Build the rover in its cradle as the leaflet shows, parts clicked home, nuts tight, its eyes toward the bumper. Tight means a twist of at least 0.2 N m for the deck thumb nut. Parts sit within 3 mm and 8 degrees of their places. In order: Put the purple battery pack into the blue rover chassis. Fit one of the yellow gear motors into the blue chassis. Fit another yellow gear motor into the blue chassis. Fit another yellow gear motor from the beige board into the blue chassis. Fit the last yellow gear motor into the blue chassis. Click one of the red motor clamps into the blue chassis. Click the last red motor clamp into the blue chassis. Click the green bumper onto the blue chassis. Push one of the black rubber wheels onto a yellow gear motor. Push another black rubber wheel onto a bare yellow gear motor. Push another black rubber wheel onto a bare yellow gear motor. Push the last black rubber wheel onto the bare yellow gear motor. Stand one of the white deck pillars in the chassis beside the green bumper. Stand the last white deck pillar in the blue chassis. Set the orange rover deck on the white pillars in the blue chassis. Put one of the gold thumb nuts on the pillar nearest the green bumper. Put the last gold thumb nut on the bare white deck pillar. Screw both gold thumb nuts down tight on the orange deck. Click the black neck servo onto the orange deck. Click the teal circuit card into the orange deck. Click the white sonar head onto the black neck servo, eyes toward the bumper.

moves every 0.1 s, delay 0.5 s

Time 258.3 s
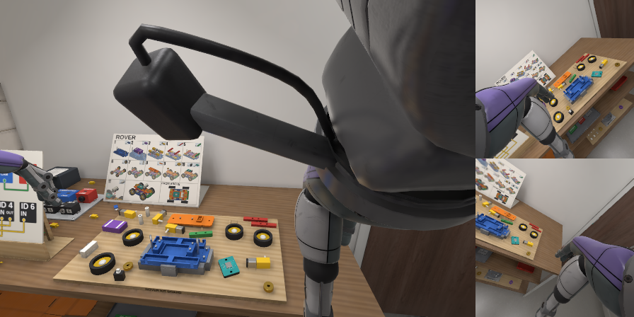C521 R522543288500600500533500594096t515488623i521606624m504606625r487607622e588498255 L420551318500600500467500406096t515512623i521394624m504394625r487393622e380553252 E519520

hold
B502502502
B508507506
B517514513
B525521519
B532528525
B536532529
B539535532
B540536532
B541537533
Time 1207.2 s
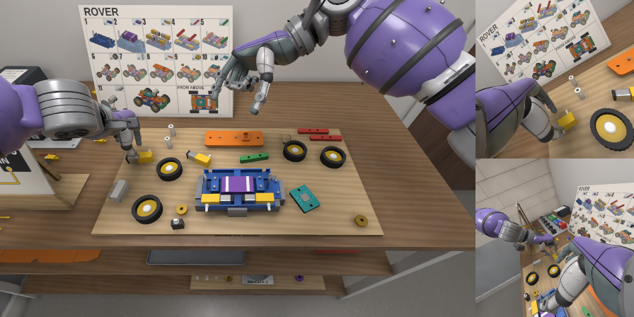C550 R502559333457559431421514560052t515501624i515592625m507544575r490541566e583547293 L442600339500600500513500401017t515475624i515431626m507456574r491459566e391525268 E500550

R500485504483505508500
R500484504483505508500e501502499
R500484503483505507500
R500484504483505507500
R500488505484505508500
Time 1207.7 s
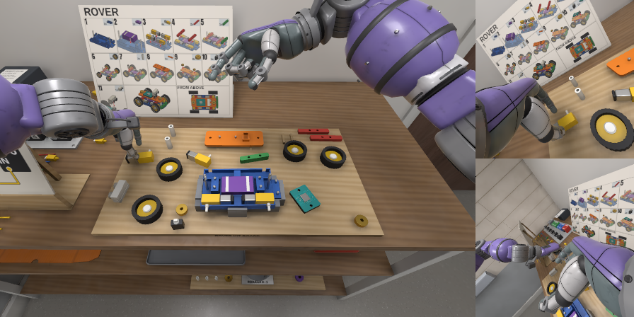C550 R501549335445529422425523562052t515501624i515592625m507544575r490541566e580549294 L442600339500600500513500401017t515475624i515431626m507456574r491459566e391525268 E500550

R499493506484504508500
R498499507486504506500
R498504507489503505500
R499504504494502503500
hold
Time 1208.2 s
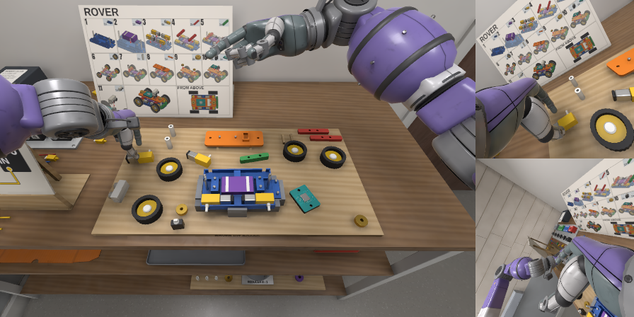C550 R501540337436497423426531560052t515501624i515592625m507544575r490541566e581551293 L442600339500600500513500401017t515475624i515431626m507456574r491459566e391525268 E500550

hold
L500507500
L501514500500499500500t500498500i500503500
L501517500t500496500i500505500
L500515500500499500500t500496500i500505500
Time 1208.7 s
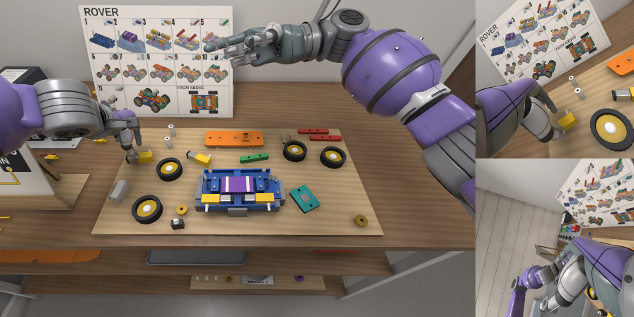C551 R500540340433480428427535558052t515501624i515592625m507544575r490541566e580555292 L442600339500600500513500401017t515475624i515431626m507456574r491459566e391525268 E500550

L499510500t500496500i500505500
Lt500496500i500505500
Li501506500
Lt499496500i500504500
Lt501491498i502510497m500500499r500500499
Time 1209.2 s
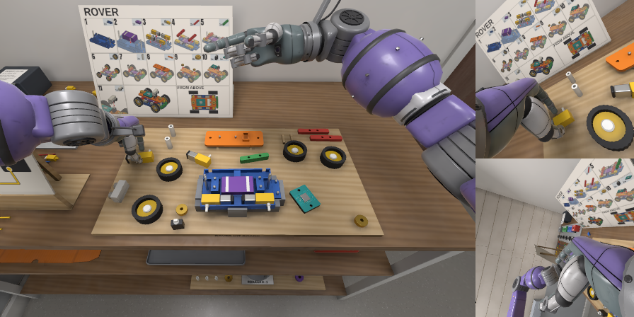C551 R500540340433480428427535558052t515501624i515592625m507544575r490541566e580555292 L442606339500600500515500401012t515472624i515435626m507456574r491459566e392528269 E500550

Lt502481493i503520492m500500497r500500497
R498500501 L500498500t503473489i505527487
R485502503 L502490500500503501500t503473489m500500497r500500497
R473504504 L504481500499507503500t503472489i505527488m500500497r499500497
R469506501 L505480499499511505500m500500497
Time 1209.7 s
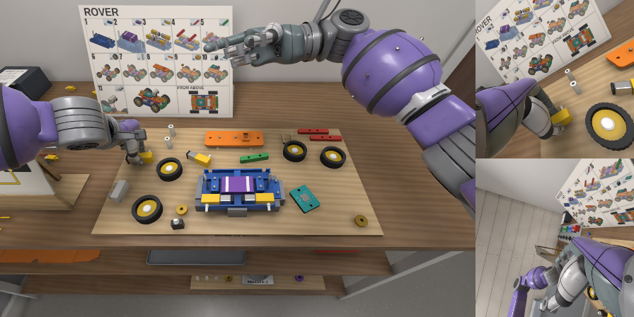C550 R500540340433480428427535558052t515501624i515592625m507544575r490541566e580555292 L442607339500600500515500401007t515470625i516439626m507456574r491459566e392529269 E500550

R475506497 L507483498499515507500m500500497r500500497e501486501
R486505496 L508486497498518508500
R495502498 L509486497498518508500i505527487m500500497r500499497
L508486497498518508500
L508487497498517508500
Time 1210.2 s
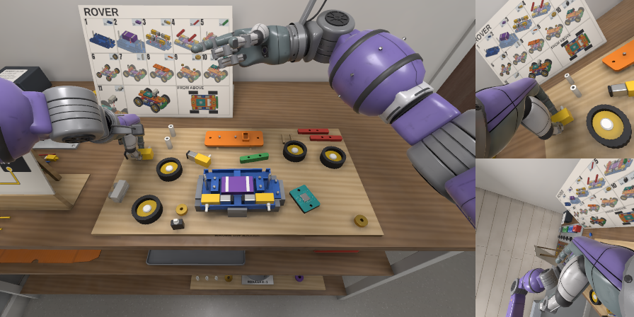C551 R491541341434480428426535558052t515501624i515592625m507544575r490541566e573555294 L443601339496600500506500400005t515468624i516441626m507456569r490459561e392526269 E500550

L508486497499517508500m500500497r500499498
L509486497499518508500
L508486497500518508500e502488500
L507486497501517508500e503487500
L506486497503517508500e499493497
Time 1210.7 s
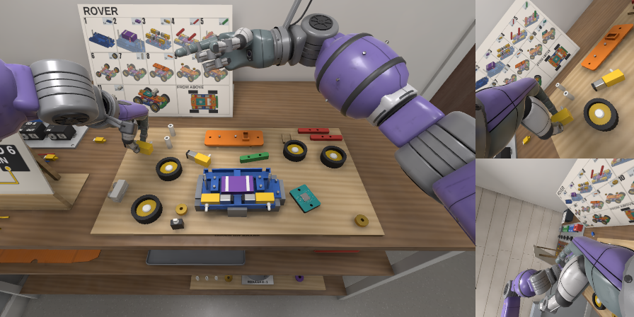C551 R487542340433480428427535558052t515501624i515592625m507544575r490541566e572556294 L446594338483599500477496403005t515468624i516441625m507456565r490458558e393520269 E500550

L506486496504517508500e497501496
L505485497505516508500e496501495
L506487496505517508500
L506486497506517508500
L505486496506516508500
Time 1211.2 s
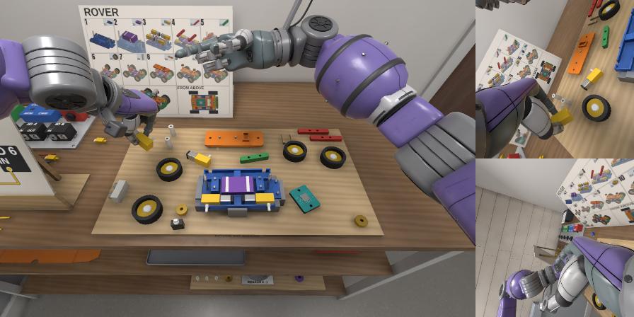C551 R487543340433480428427535558052t515501624i515592625m507544575r490541566e572556294 L450586336468594510446491416005t515468624i516441625m507456563r490458556e394515269 E500550

L505486496506517508500
L505486496505517508500
L505486496505517508500e496501494
L504486497506517508500
R500500500 L504486497506517508500
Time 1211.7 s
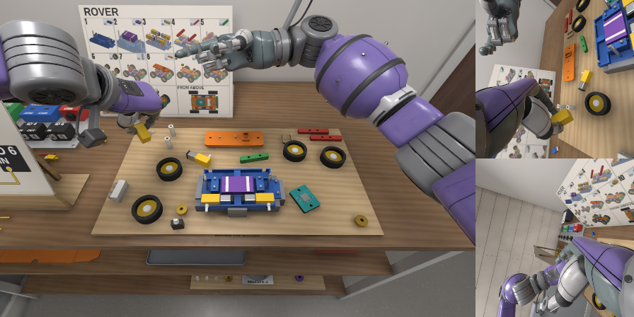C551 R487542340433480428427535558052t515501624i515592625m507544575r490541566e572556294 L453579335461587530425489435005t515468624i516441625m507456563r490458556e392514266 E500550

L504486497506517508500t504472489m500499500r500499500
L505486496505516508500
L505486496505517508500e496503494
L504486497506517508500
L503488497505515508500
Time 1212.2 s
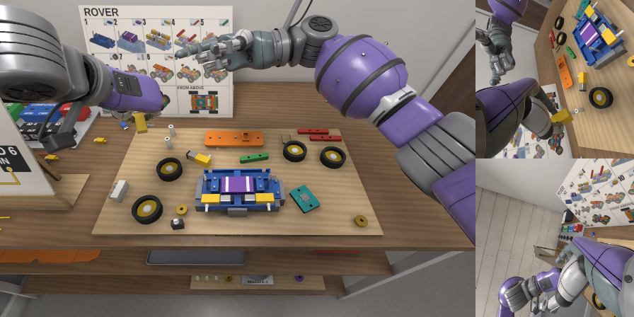C551 R487543340433480428427535558052t515501624i515592625m507544575r490541566e572556294 L455571334461577551411482459005t515468624i516441625m507456563r490458556e390514263 E500550

L502492498503509505500
hold
hold
L500500500500500500500
L500499500501501501500
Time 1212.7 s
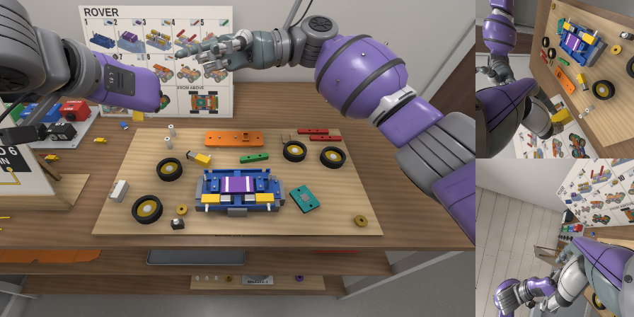C551 R487543340433480428427535558052t515501624i515592625m507544575r490541566e572556294 L458563333469565569406471484006t515468624i516441625m507455563r490457556e388514259 E500550

L501495499503507503500
L503489498504513506500
L504487497505516508500e495504494
L504486497506517508500
L503487497505517508500
L503485498506517508500
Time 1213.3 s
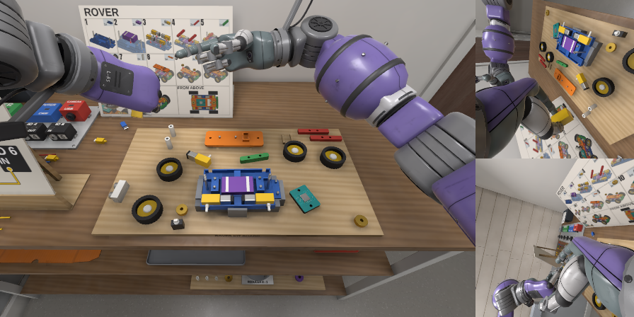C551 R487543340433480428427535558052t515501624i515592625m507544575r490541566e572556294 L458562333470563571406469488006t515468624i516441625m507455563r490457556e388514258 E500550

L503486498506517508500
L503486498506517508500e498504497
L503486498505516508500
L503487498505516508500
L503486498506517508500
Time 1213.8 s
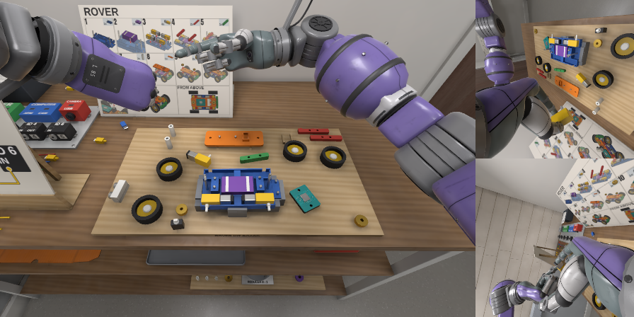C551 R487542340433480428427535558052t515501624i515592625m507544575r490541566e572556294 L460555332485553584411456512006t515468624i516441625m507455563r490457556e386514255 E500550

L503486498506517508500
L503486498505517508500
L503485499506517508500
L503486499506517509500
L503487499506516508500
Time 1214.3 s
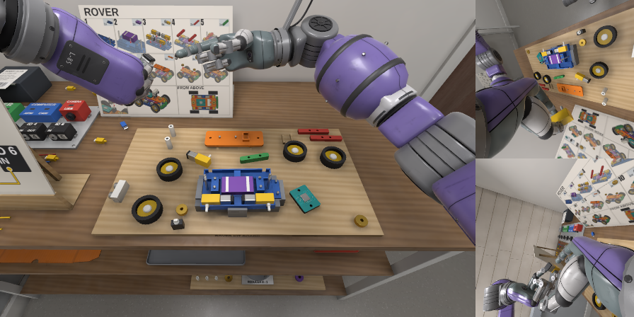C551 R487542340433480428427535558052t515501624i515592625m507544575r490541566e572556294 L463547331505543590425442532006t515468624i516441625m507455563r490457556e385515254 E500550

L503487499506517508500
L504489498507517508500
L506494498508517507500e501498501
L507498498508516506500e500499500
L508503497509516505500e499502499
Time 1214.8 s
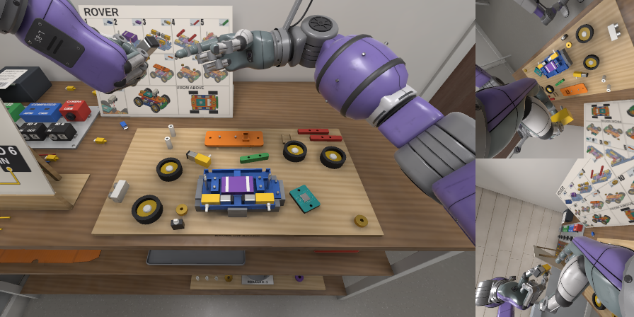C551 R487542340433480428427535558052t515501624i515592625m507544575r490541566e572556294 L465540330527536589447428545006t515468624i516441625m507455563r490457556e386514254 E500550

L509507497510516504500
L509509497510516504500
L510509498510515503500
L513508505507511502500
L515506511504505501500
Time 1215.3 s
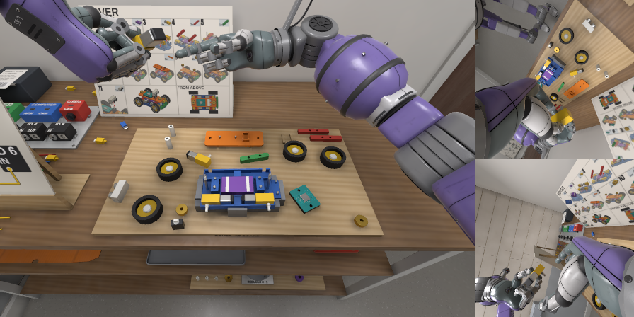C550 R487542340433480428427535558052t515501624i515592625m507544575r490541566e572556294 L469536329549529582471417547006t515468624i516441625m507455563r490457556e386513255 E500550

L511504509
L504502503500501500500
hold
L499499500500500500500
R501499500
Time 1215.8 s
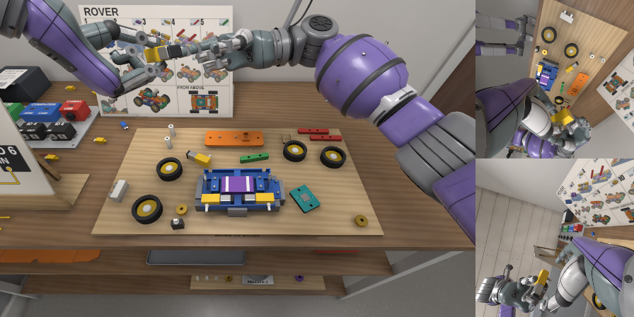C550 R487542340433480428427535558052t515501624i515592625m507544575r490541566e572556294 L474539328566520573485409539006t515468624i516441625m507455563r490457556e386516256 E500550

R504496497505498498500
R507492494511497495500
R508494493515496493500
R509500494516495492500
R507507495517495492500
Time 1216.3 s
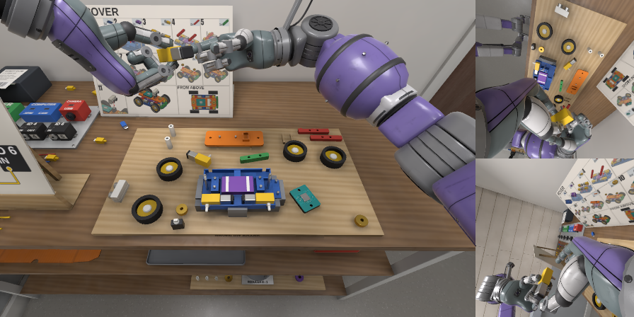C550 R487542340433480428427535558052t515501624i515592625m507544575r490541566e572556294 L477540330567520572486409538006t515468624i516441625m507455563r490457556e388515259 E500550

R505510496518495492500 L500500501499499500500
R504514496517495492500 L500496506496495499500
R504515496517495492500 L499491511492491498500t505472488
R504516496517495492500 L499491514489489497500
R504516496518494492500 L499495515488487496500e510488511
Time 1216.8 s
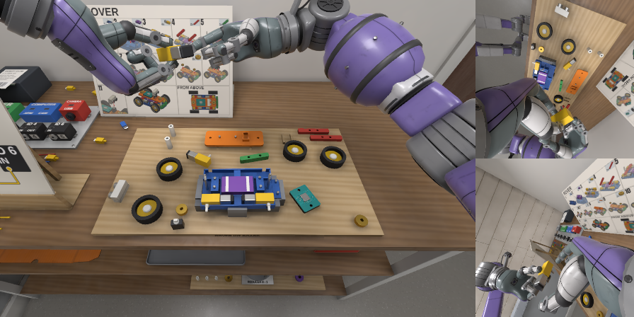C550 R491542337437503422426530561052t515501624i515592625m507544575r490541566e574550295 L477540331567520572486409538006t515468624i516441625m507455563r490457556e388515259 E500550

R503516495518494492500 L499503514487485496500
R503516495517495493500 L499510511487485496500
R503516495517495493500 L500517509487486496500
R504516495517495492500e510495498 L500519508487486496500t501473489
R503516495517495492500e511494497 L500521507487486496500
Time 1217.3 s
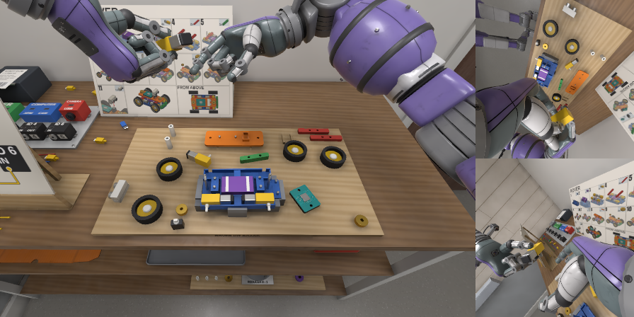C551 R494550335447536423424521562052t515501624i515592625m507544575r490541566e576548296 L476537335558527577478414547005t517468624i516441625m507455563r490457556e391511263 E500550

R503516495517495492500 L500521507487486496500
R503516495517495492500 L501521508488486497500
R503517494518495492500 L500522508487486497500e508500510
R503516494517495493500 L500521508487486496500e509499510
R504516494517495493500 L500520508487486496500
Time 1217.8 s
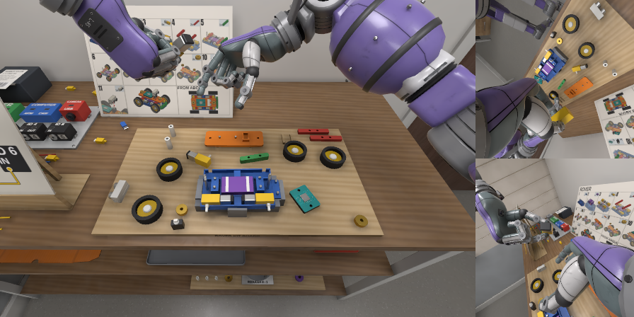C551 R496560332461565434421512559052t515501624i515592625m507544575r490541566e580546295 L475545341540543581458429557005t517468624i516441626m507455563r490457556e395511268 E500550

R504517494517495492500 L500521508487486496500
R504517493517495492500 L500521508488486496500
R504517492517495492500 L500522509487486496500
R504517493517495493500 L500521508487486497500
R505517493517495493500 L500521508488486497500e511503511
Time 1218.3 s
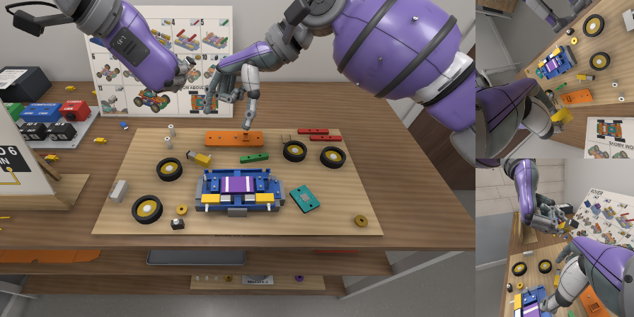C551 R498569331475585453417506555052t515501624i515592625m507544575r490541566e584545293 L475556345524558578441445559005t517468624i516441626m507455563r490457556e398511273 E500550

R505518492516495493500 L500522509488486496500
R504519493512496494500 L499521510488486496500
R502518496508498496500 L499522509487486496500
R501512498504499498500 L499521509487486496500
L500521509487486496500
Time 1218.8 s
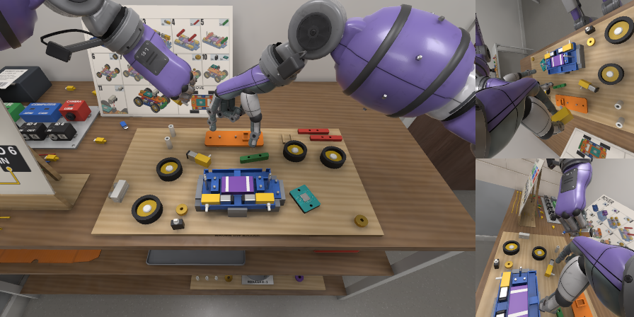C550 R501579328492598484412501548052t515501624i515592625m507544575r490541566e590546289 L474569349509575565422464551005t517468624i516441626m507455563r490457556e404514280 E500550

L500521510487486496500
L499522510487486496500t500473489e514509511
L498522511488486497500e515509511
L498522512488486497500
L498521511487486496500
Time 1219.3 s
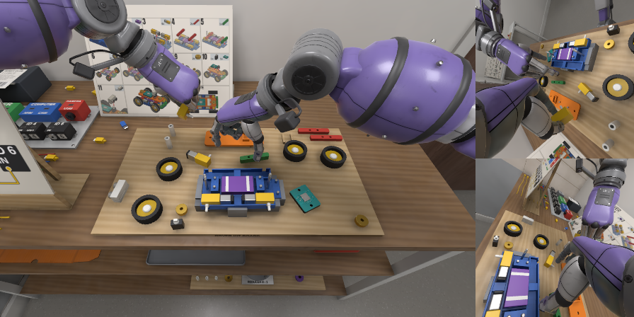C551 R503587326500600500410500544052t515501624i515592625m507544575r490541566e592548288 L473580353500588547409481536005t517468624i516441626m507455563r490457556e410519285 E500550

L498521512487486496500
L499520513488486496500
L499521512489486497500
L498521509491490498500
L499520506494494498500
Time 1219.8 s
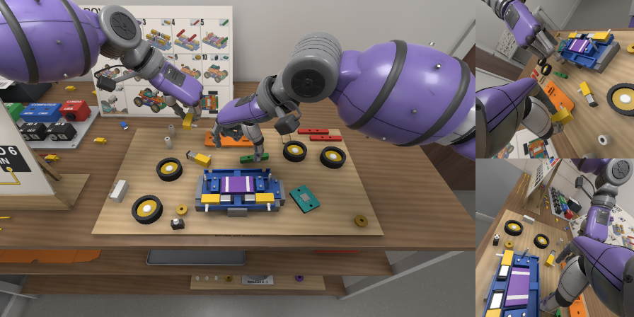C550 R503587326500600500410500544052t515501624i515592625m507544575r490541566e592548288 L473592358497597524401493515005t515468624i516440626m507455563r490457556e418527291 E500550

L499513503497497499500
L500505501
hold
L500500500
L500498500501499500500
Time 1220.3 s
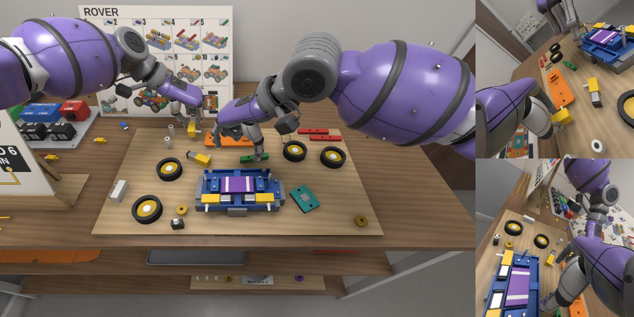C551 R503587326500600500410500544052t515501624i515592625m507544575r490541566e592548288 L472603363500600504400500493005t515468624i516440626m507455563r490457556e427537296 E500550

L502489499500496500500
L504479496500493500500
L506476493500487500500
L508480490500483500500
L506483488500481499500e479472489
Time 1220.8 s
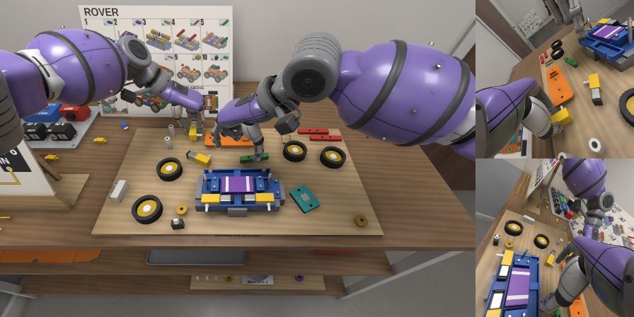C551 R503587326500600500410500544052t515501624i515592625m507544575r490541566e592548288 L472606363501600502400501491005t515468624i516440626m507455563r490457556e428538296 E500550

L501486487500480499500t504473489
L495490486500480499500
L489493486500480499500
L484495486500480499500e482480484
L482497485500480499500e482484483
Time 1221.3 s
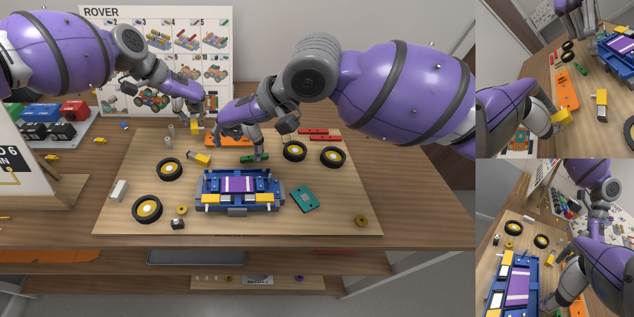C550 R503587326500600500410500544052t515501624i515592625m507544575r490541566e592549288 L475596360500600503404501471005t515468624i516440626m507455563r490457556e418526291 E500550

L481498485499480499500e484484483
L480498485499480500500e486486484
L481500487500480500500e485492484
L481503487500480500500e482504484
L480505490500480500500e479516484
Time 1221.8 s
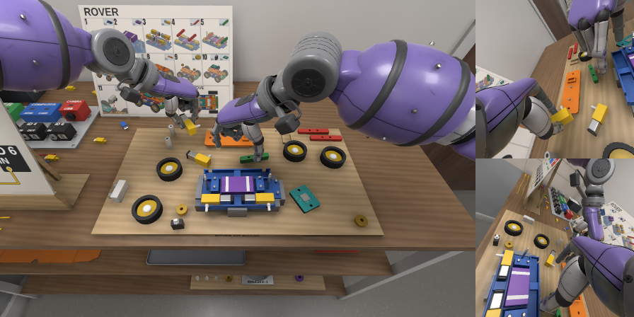C550 R503587326500600500410500544052t515501624i515592625m507544575r490541566e592549288 L470592353500600503421502439005t515468624i516440626m507455563r490457556e408514283 E500550

L480507492500479500500e479525485
L480509494500480499500e483524487
L479512494500480500500
L479513495500480500500
L480513494500480500500
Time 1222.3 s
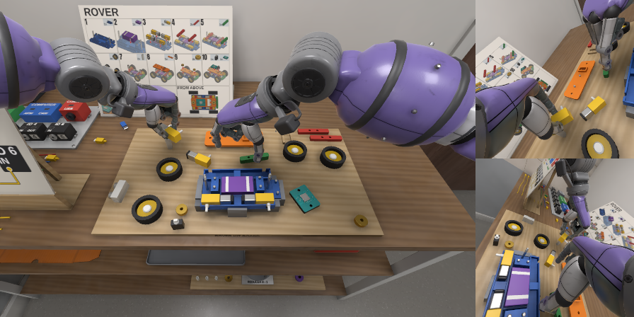C551 R503587326500600499410500544052t515501624i515592625m507544575r490541566e592548288 L460592345500600503448502415005t515468624i516440626m507455563r490457556e399513274 E500550

L480513494500480500500
L481513495500481500500
L485515496500485500500
L490517497500490500500
L495511498
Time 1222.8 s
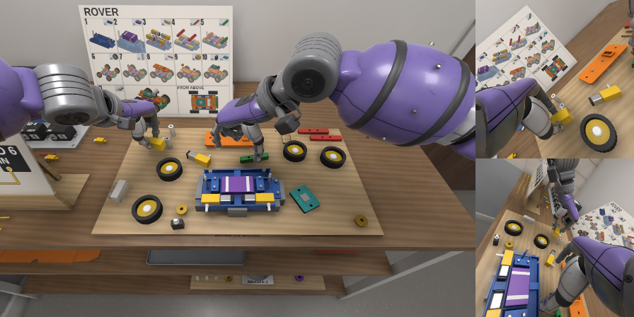C550 R503587326500600500410500544052t515501624i515592625m507544575r490541566e592548288 L449598342500600503482503402005t515468624i516440626m507455563r490457556e392523269 E500550

L499504500500499500500
hold
hold
hold
L500501500
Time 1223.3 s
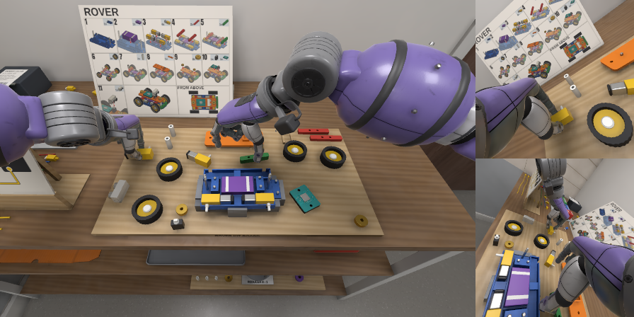C551 R503587326500600500410500544052t515501624i515592625m507544575r490541566e592548288 L441605339499600502508502400005t515468624i516440626m507455563r490457556e391527268 E500550

L500503500500501500500
L500504500
L500504499499501500500
hold
L500500500500501500500
hold
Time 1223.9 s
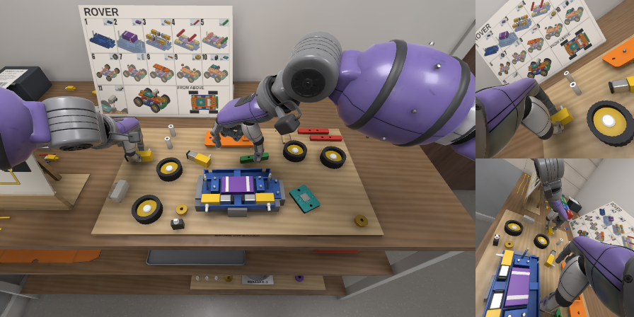C551 R503587326500600500410500544052t515501624i515592625m507544575r490541566e592548288 L441606340499600502508502400005t515468624i516440626m507455563r490457556e391527268 E500550

L500500500
R500499501 Lt503479493i504521491
R500494503495502503500 Lt501493498i501508498
R500488505490503505500 Lt500501500i500499500
R500484507485504506500 Lt500501500
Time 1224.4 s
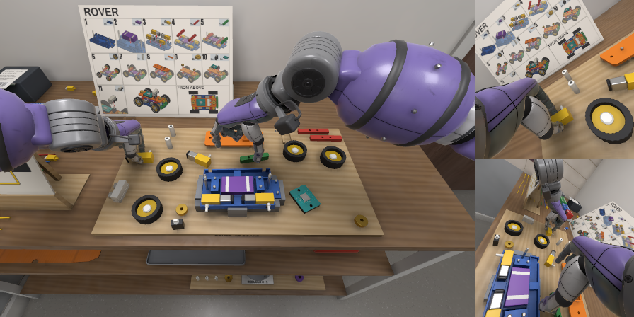C551 R503587326500600500410500544052t515501624i515592625m507544575r490541566e592548288 L442607339500600502506502400005t515468624i516440626m507455563r490457556e391528268 E500550

R500483508484505507500e496494504 L500499500t500501500i500498500
R500482508483505508500 Lt500502500i500498500
R500481507483505508500 Lt500505500i499494500m500500502r500501502
R500482506483505508500 L500499500t500506500i499494499m500499504r500501505
R500482506483505508500 L500497500t500503500m500500505r500503507
R501483506483505507500 L500494500m499502508r500502507e500493500
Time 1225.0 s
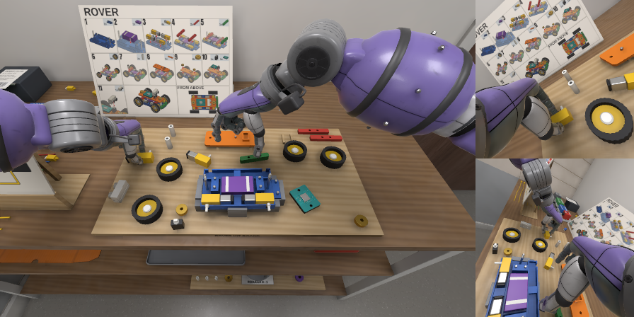C550 R503583328494599487412501547052t515501624i515592625m507544575r490541566e591548289 L442607339500600502506502400008t515470624i515438626m507455563r490457556e391528268 E500550

R501483506484505507500 L500491500499500500500m499502506
R500482506483505508500 L500489500m499500503r500500503
R500483506484505507500 L500489499499501500500t500501500m500500502
R500483505483505507500e493497503 L500490500499501500500m500500502
R501483505483505508500e494497503 L501492500m500500502
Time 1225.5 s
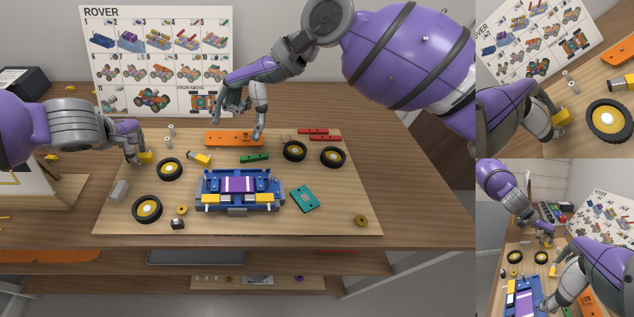C550 R502572330477587457416505555052t515501624i515592625m507544575r490541566e587546291 L442606339500600502506502400017t515475624i515432625m507455567r490459562e391527268 E500550

R501483505483505508500 L501495500m500500502
R500485505483505507500
R500483505483505507500
R500484504483505508500
R500484504483505508500
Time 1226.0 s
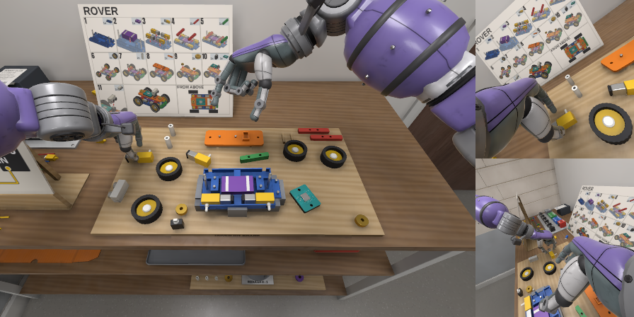C551 R502563332463569438420511559052t515501624i515592625m507544575r490541566e584546293 L442601339500600501506501400017t515476624i515431625m506457573r490460566e391524267 E500550

R500484504483504508500
R500483504483505508500
R500484504483505507500
R500484504483505507500
R500485504483505508500
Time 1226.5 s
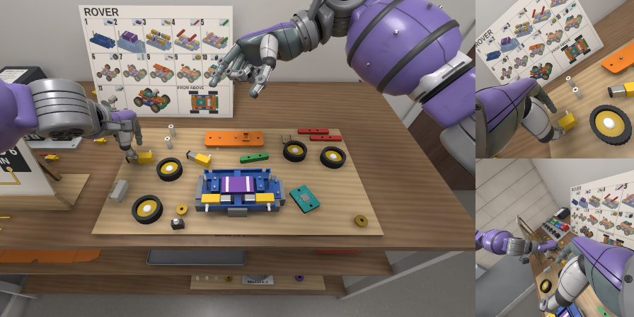C551 R501552334448538424424520562052t515501624i515592625m507544575r490541566e581548294 L442600339500600500506500400017t515476624i515431625m506457574r490460566e391523267 E500550

R500488504483505508500
R499492506483505508500e502507497
R498498507486504506500e500507498
R498504507489503505500e496511498
R499504505494502503500e496509499
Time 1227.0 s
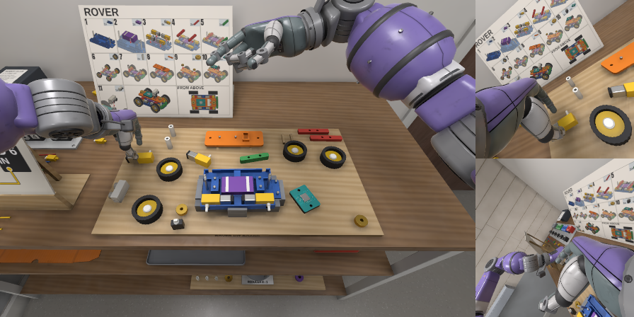C550 R501543336438507422426529561052t515501624i515592625m507544575r490541566e580550293 L442600339500600500506500400017t515476624i515431625m506457574r490460566e391523267 E500550

Re498504499
hold
hold
L500508500
L500515500t500498500i500502500
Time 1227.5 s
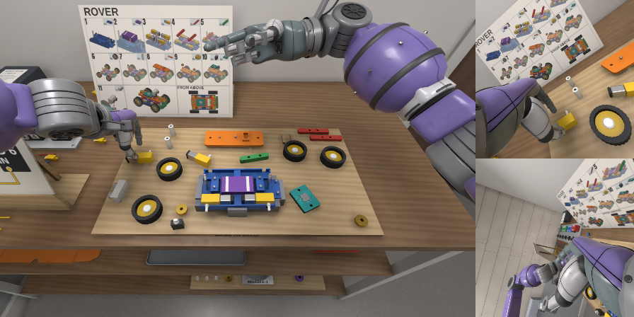C551 R500540340434481428427535558052t515501624i515592625m507544575r490541566e579555292 L442600339500600500506500400017t515476624i515431625m506457574r490460566e391523267 E500550

L500518500499499500500t500495500i500504500
L500515500
L500509500t500496500i500504500
Lt500496500i500504500
L500500500i501504500
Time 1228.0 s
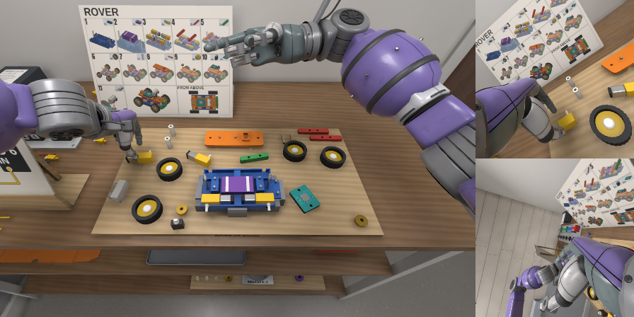C550 R500540340433480428427535558052t515501624i515592625m507544575r490541566e579555292 L442602339500600500506500400017t515476624i515431625m506457574r490460566e391525268 E500550

Lt500497500i501504500
Lt500496500i501505500
Lt501491497i501509497m500500499
R497501500 L500498500500501500500t502481493i503518493m500500497r500500497
R485502502 L501490499500503501500t503473489i505526488
